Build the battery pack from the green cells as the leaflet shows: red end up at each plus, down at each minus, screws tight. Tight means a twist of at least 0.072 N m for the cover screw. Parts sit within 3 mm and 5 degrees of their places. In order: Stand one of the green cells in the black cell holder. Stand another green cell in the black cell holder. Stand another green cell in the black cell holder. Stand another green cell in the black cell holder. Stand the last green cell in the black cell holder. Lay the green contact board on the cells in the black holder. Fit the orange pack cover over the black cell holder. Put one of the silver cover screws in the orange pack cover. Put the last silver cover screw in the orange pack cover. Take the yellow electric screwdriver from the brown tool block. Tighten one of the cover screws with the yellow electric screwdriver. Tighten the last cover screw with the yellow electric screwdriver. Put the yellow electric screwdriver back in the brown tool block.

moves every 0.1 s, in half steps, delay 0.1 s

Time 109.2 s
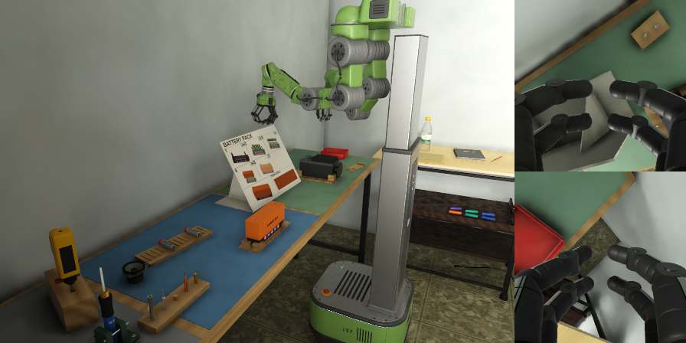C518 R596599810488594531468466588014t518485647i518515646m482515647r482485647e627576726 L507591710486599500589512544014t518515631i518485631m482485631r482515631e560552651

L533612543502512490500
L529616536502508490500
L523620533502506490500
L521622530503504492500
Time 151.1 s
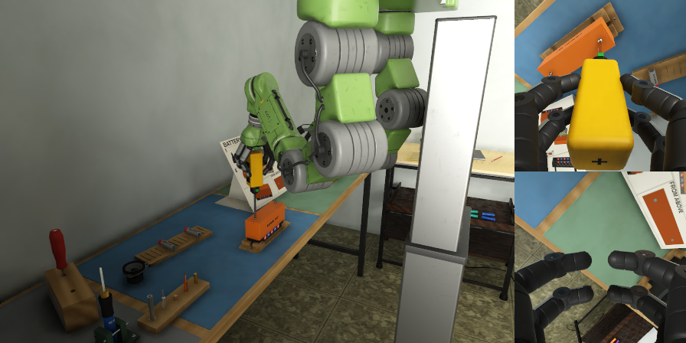C518 R552599596488594533468465588014t518485631i518515631m482514630r482485630e583575510 L496589523490597522410500457035t519525646i518474646m482474646r482525645e526565446

hold
hold
hold
hold
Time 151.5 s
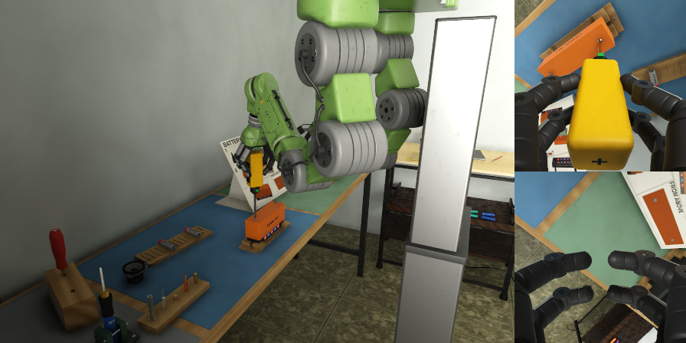C518 R552599596488594533468465588014t518485631i518515631m482514630r482485630e583575510 L496589523490597522410500457035t519525646i518474646m482474646r482525645e526565446

hold
hold
hold
hold
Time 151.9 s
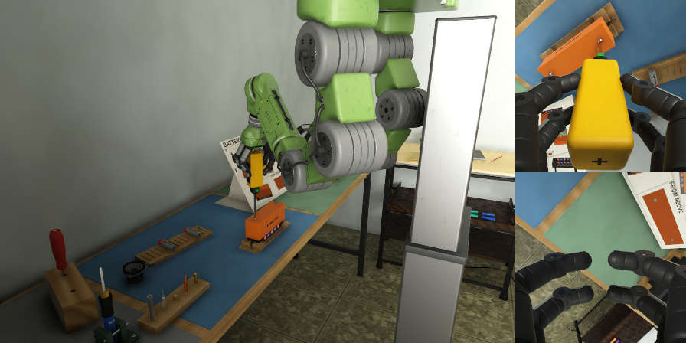C518 R552599596488594533468465588014t518485631i518515631m482514630r482485630e583575510 L496589523490597522410500457035t519525646i518474646m482474646r482525645e526565446

hold
hold
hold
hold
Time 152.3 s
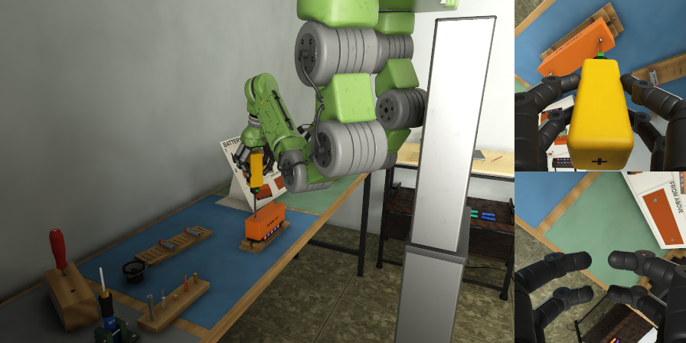C518 R552599596488594533468465588014t518485631i518515631m482514630r482485630e583575510 L496589523490597522410500457035t519525646i518474646m482474646r482525645e526565446

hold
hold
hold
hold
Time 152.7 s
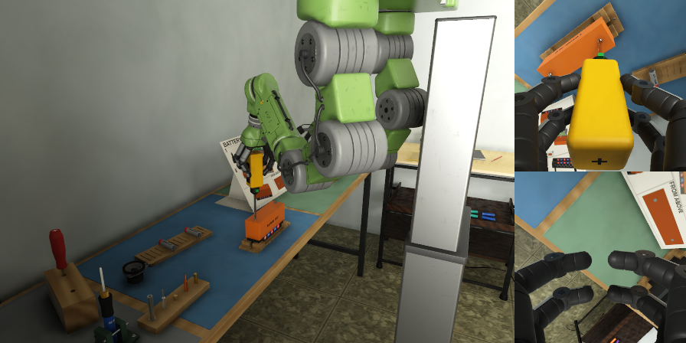C518 R552599596488594533468465588014t518485631i518515631m482514630r482485630e583575510 L496589523490597522410500457035t519525646i518474646m482474646r482525645e526565446

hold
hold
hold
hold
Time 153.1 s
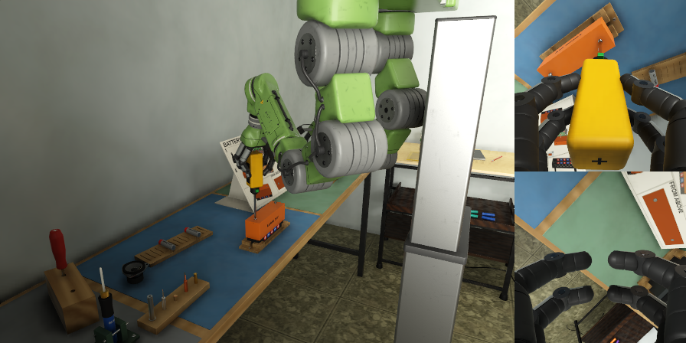C518 R552599596488594532468465588014t518485631i518515631m482514630r482485630e583575510 L496589523490597522410500457035t519525646i518474646m482474646r482525645e526566446

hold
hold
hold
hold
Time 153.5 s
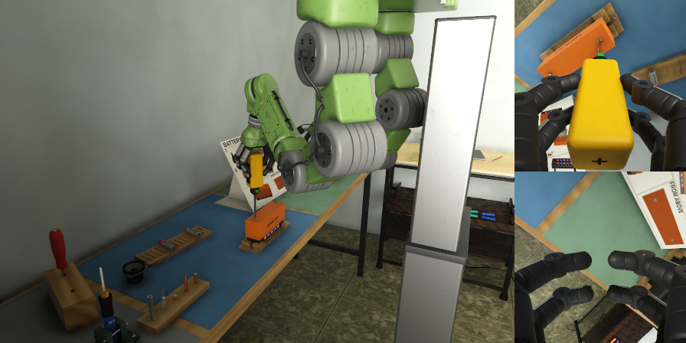C518 R552599596488594532468465588014t518485631i518515631m482514630r482485630e583575510 L496589523490597522410500457035t519525646i518474646m482474646r482525645e526566446

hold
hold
L501506496
hold
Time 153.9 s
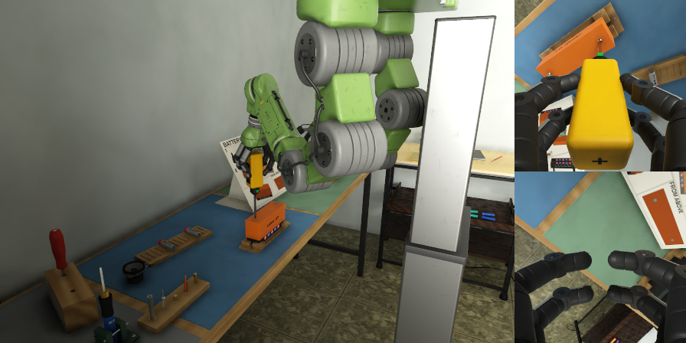C518 R552599596488594532468465588014t518485631i518515631m482514630r482485630e583575510 L496589523490597522410500456035t520525646i518474646m482475646r482525645e526566446

hold
hold
hold
hold
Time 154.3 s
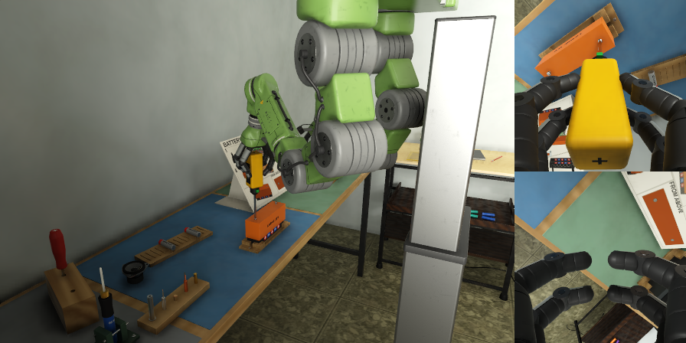C518 R552600596488594532468465588014t518485631i518515631m482514630r482485630e583575510 L496589523490597522410500456035t520524645i518474646m482475645r482525645e526566446

hold
hold
hold
hold
hold
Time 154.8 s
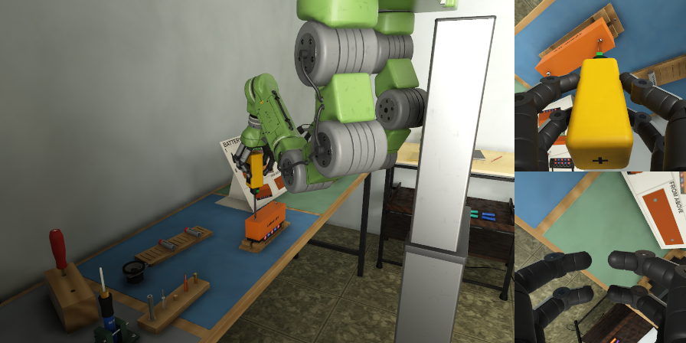C518 R552600596488594532468465588014t518485631i518515631m482514630r482485630e583575510 L496589523490597522410500455035t521524645i518473646m482476645r482525645e526565446

hold
hold
hold
L501502496t497467484r500453472
L501498496500502500500
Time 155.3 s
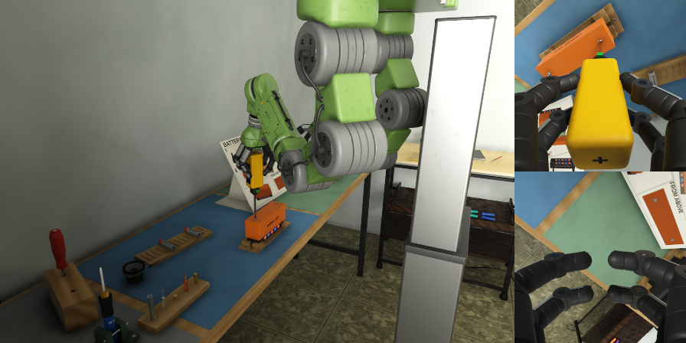C518 R552599596488594532468465588014t518485631i518515631m482514630r482485630e583575510 L496589522490597522410500456035t521524645i518474646m482476645r482525645e526566445

L501496499500488500500
L501496499500476500500
L503494497500480500500i501551469r501453472
L503492497
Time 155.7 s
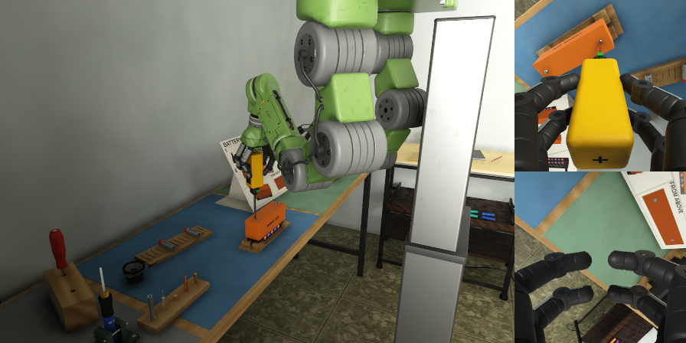C518 R552600596488594532468465588014t518485631i518515631m482514630r482485630e583575510 L496589522488597520414500448035t519524646i518474646m482475645r482525645e527565446

L503488497
L500484497
L501480499500502500500
L506476506500506500500
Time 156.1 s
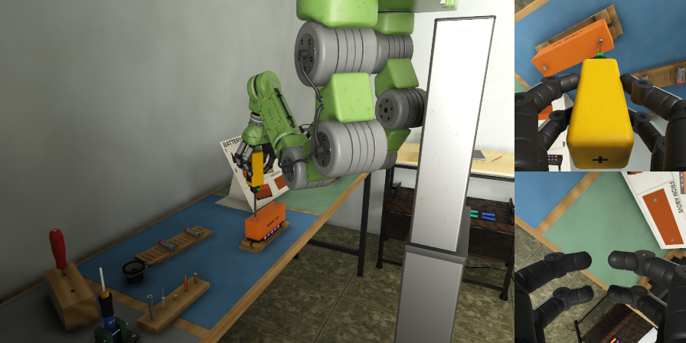C518 R552599596488594532468465588014t518485631i518515631m482514630r482485630e583575510 L496588522487597520416500446035t519525646i518474646m482475645r482525645e527564446

L519464526501520501500
L533458551501534501500
L548464581503552500500
L558478600501562499500
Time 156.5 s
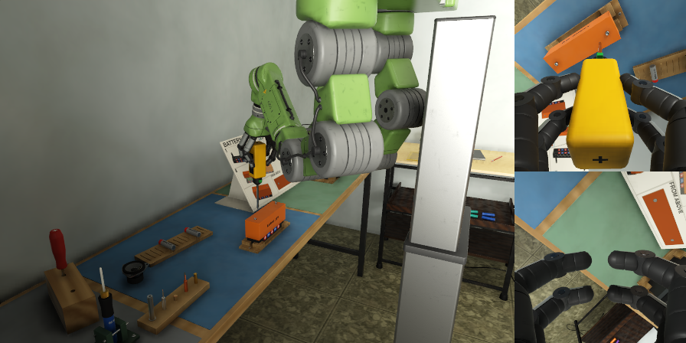C518 R552599596488594533468465588014t518485631i518515631m482514630r482485630e583575510 L500582528489597522410500457035t519525646i518474646m482475645r482525645e526560451

Re500502500 L556496601500564500500e499474574
L549510589500558500500
L534518559501540499500
L521516530503522500500
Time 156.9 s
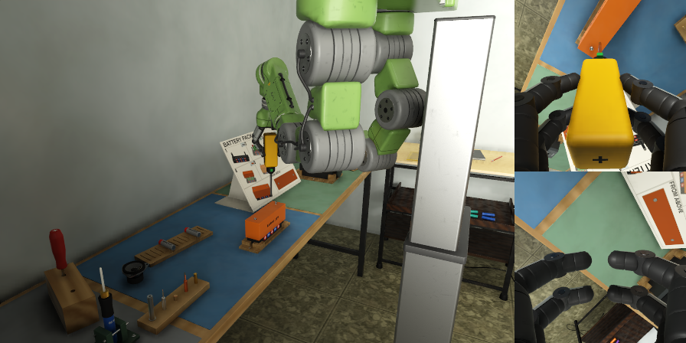C518 R552600596488594532468466588014t518485631i518515631m482514630r482485630e583575510 L511581548500597523400500498035t519525646i518474646m482475645r482525645e525554466

R500496494500500500500 L508508509503510500500
hold
L501498496
hold
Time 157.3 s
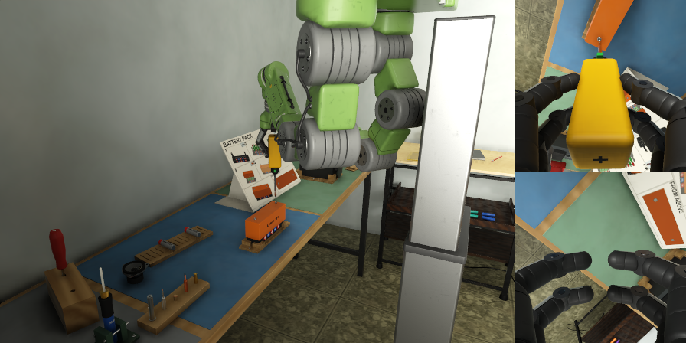C518 R552599596488594532468466588014t518485631i518515631m482514630r482485630e583575510 L513583553502597524400500509035t519525646i518474646m482475645r482525645e525555469

hold
hold
L501502499
L501506499499500501500i501551469m501547472r501453472
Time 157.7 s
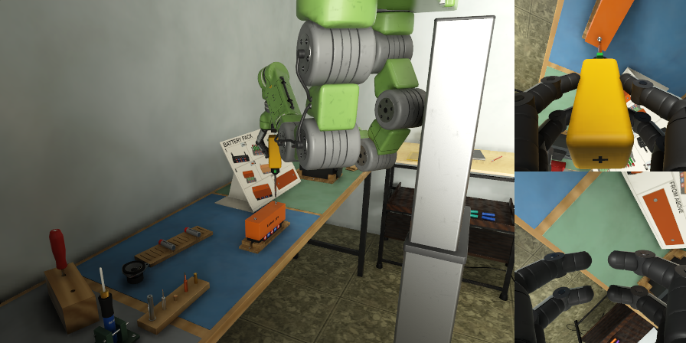C518 R552600596488594532468466588014t518485631i518515631m482514630r482485630e583575510 L513583553502597524400500509035t519525646i518474646m482475645r482525645e525555469

L503508500497500503500i501551469m501547472r501453472
L504508501i501551469m501547472r501453472
L504508499i501551469m501547472r501453472
L503508497i501551469m501547472r501453472
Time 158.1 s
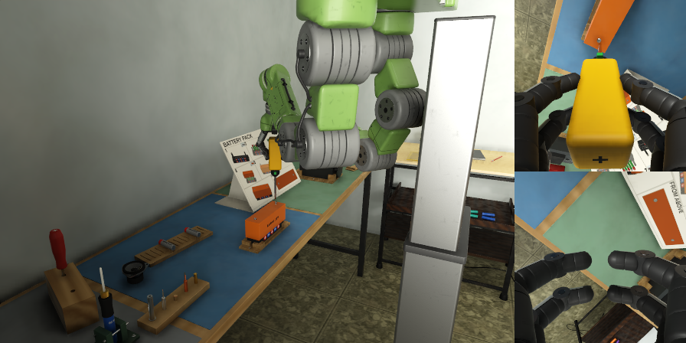C518 R552599596488594532468466588014t518485631i518515631m482514630r482485630e583575510 L514585554501597522400499509035t519525646i518474646m482475645r482525645e526556470

L501506496500500500500i501551469m501547472r501453472
L500506497i501551469m501547472r501453472
L500506497t498467485i501551469m502547472r502453472
L500508497i501551469m502547472r502453472
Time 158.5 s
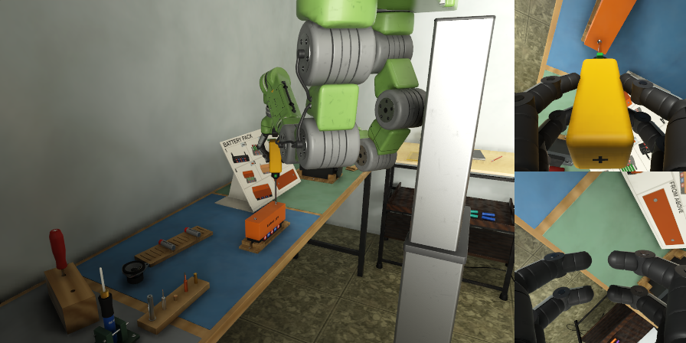C518 R552599596488594532468466588014t518485631i518515631m482514630r482485630e583575510 L514588554501598522400499509035t519525646i518474646m482475645r482525645e526557470

L501508496i502551469m502546472r502453472
L501508496i502550469m502546472r502453472
Li502550469m502546472r502453472
L500510497i502550469m502546472r502453472
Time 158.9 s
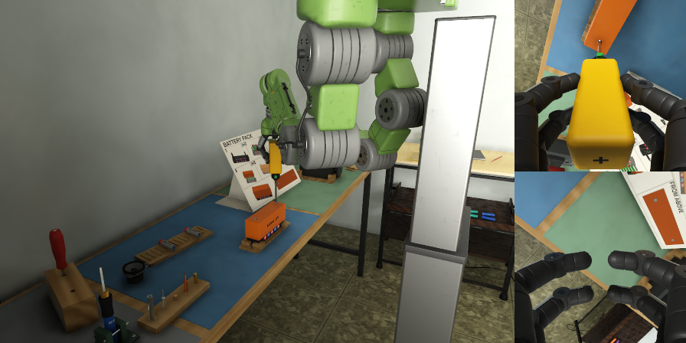C518 R552599596488594532468466588014t518485631i518515631m482514630r482485630e583575510 L514588554501597523400499509035t519525646i518474646m482475645r482525645e526557470

Li502550469m502546472r502453472
Li502550469m502546472r502453472
Li502550469m502546472r502453472
Li502550469m502546472r502453472
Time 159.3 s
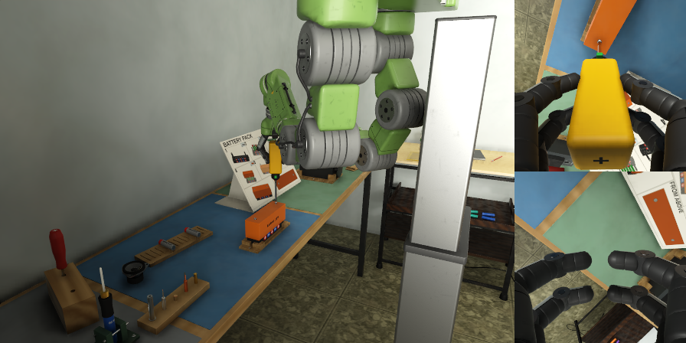C518 R552599596488594532468466588014t518485631i518515631m482514630r482485630e583575511 L514588554501597523400499509035t519525646i518474646m482475645r482525645e526557470

L501510496i502550469m502546472r502453472
Li502550469m502546472r502453472
L500512494i502550469m502546472r502453472
Li502550469m502546472r502453472
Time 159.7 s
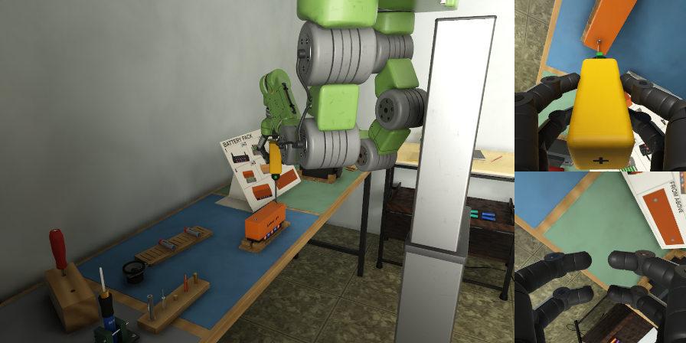C518 R552599596488594532468466588014t518485631i518515631m482514630r482485630e583575511 L514589554501597522400499509035t519525646i518474646m482475645r482525645e526557470

Li502550469m502546472r502453472
Li502550469m502546472r502453472
Li502550469m502546472r502453472
Li502550469m502546472r502453472
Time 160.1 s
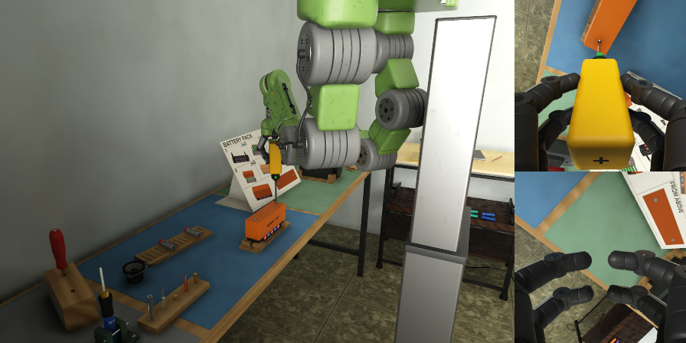C518 R552599596488594532468466588014t518485631i518515631m482514630r482485630e583575511 L514589554501597523400499509035t519525646i518474646m482475645r482525645e526557470

Li502550469m502546472r502453472
Li502550469m502546472r502453472
Li502550469m502546472r502453472
Li502550469m502546472r502453472
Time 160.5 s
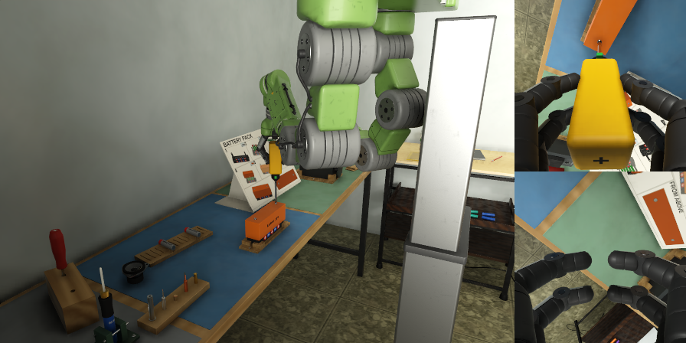C518 R552599596488594532468466588014t518485631i518515631m482514630r482485630e583575511 L514589554501597523400499509035t519525646i518474646m482475645r482525645e526557470

L501510496i502550469m502546472r502453472
Li502550469m502546472r502453472
Li502550469m502546472r502453472
Li502550469m502546472r502453472
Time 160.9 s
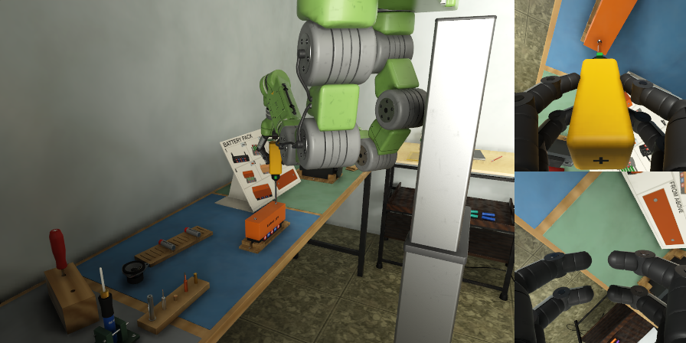C518 R552599596488594532468466588014t518485631i518515631m482514630r482485630e583575511 L514589554501597523400499509035t519525646i518474646m482475645r482525645e526557470

Li502550469m502546472r502453472
Li502550469m502546472r502453472
Li502550469m502546472r502453472
Li502550469m502546472r502453472
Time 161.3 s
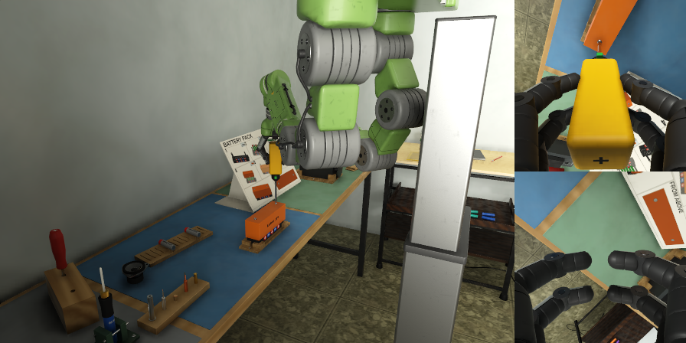C518 R552599596488594532468466588014t518485631i518515631m482514630r482485630e583575511 L514589554501597522400499509035t519525646i518474646m482475645r482525645e526558470

Li502550469m502546472r502453472
Li502550469m502546472r502453472
Li502550469m502546472r502453472
Li502550469m502546472r502453472
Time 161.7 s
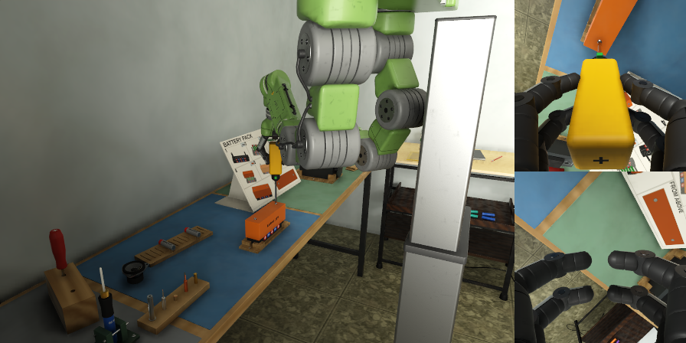C518 R552599596488594532468466588014t518485631i518515631m482514630r482485630e583575511 L514589554501597522400499509035t519525646i518474646m482475645r482525645e526558470

Li502550469m502546472r502453472
Li502550469m502546472r502453472
Li502550469m502546472r502453472
Li502550469m502546472r502453472
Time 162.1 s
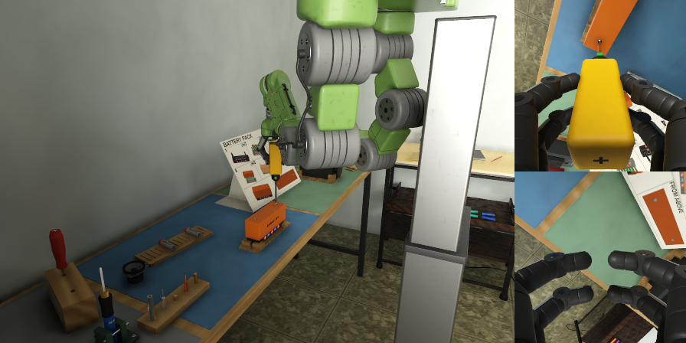C518 R552599596488594532468466588014t518485631i518515631m482514630r482485630e583575511 L514589554501597522400499509035t519525646i518474646m482475645r482525645e526558470

Li502550469m502546472r502453472
Li502550469m502546472r502453471
Li502550469m502546472r502453471
Li502550469m502546472r502453472
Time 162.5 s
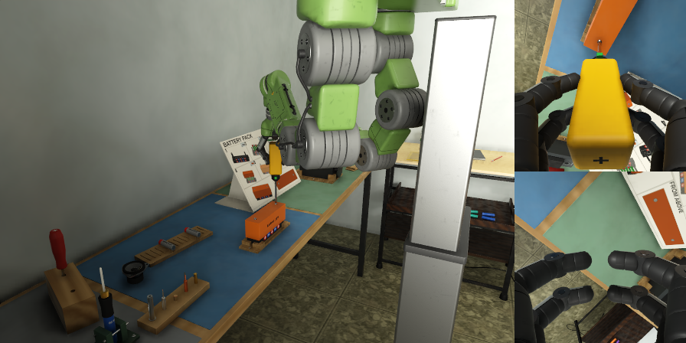C518 R552599596488594532468466588014t518485631i518515631m482514630r482485630e583575511 L514589554501597522400499509035t519525646i518474646m482475645r482525645e526558470

Li502550469m503546472r502453472
Li502550469m503546472r503453471
Li502550470m503546473r503453472
Li503550470m503546473r503453472
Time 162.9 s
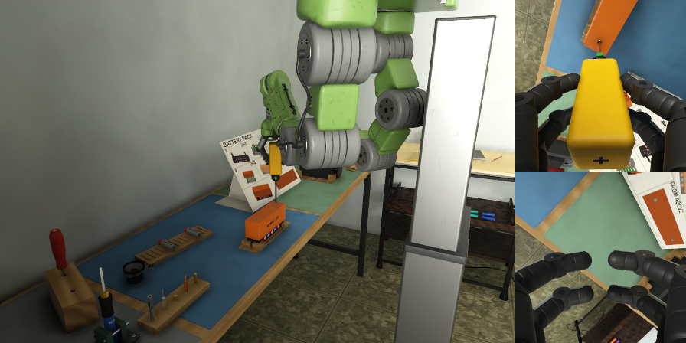C518 R552599596488594532468466588014t518485631i518515631m482514630r482485630e583575511 L514589554501597522400499508035t519525646i518474646m482476645r482525645e526558470

Li503550470m503546473r503453472
Li503550470m503546473r503453472
Li503550470m503546473r503453472
Li503550470m503546473r503453472
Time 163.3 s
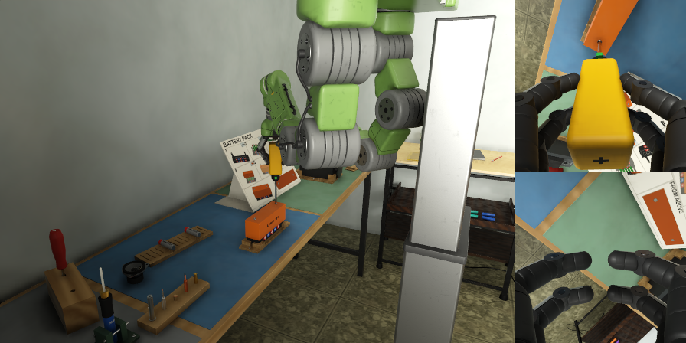C518 R552599596488594532468466588014t518485631i518515631m482514630r482485630e583575511 L514589554501597522400499508035t519524646i518474646m482476645r482525645e526558469

Li503550470m503546473r503453472
Li503550470m503546473r503453472
Li503550470m503546473r503453472
Li503550470m503546473r503453472
